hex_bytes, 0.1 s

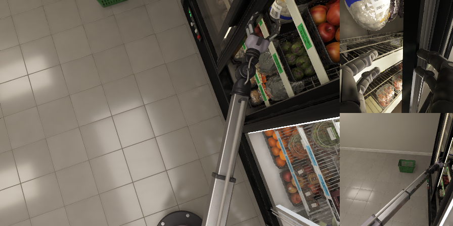R 407 1000 528, 40 0 92, -92 0 40, 69, tips 19 -40 147, 18 44 146, -18 44 146, -18 -40 147. Camera 2219, 0 99 13, 100 0 0

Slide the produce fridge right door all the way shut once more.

8007FD7B0800800800B8C8008008008007ED7F58007EE7FB800800800
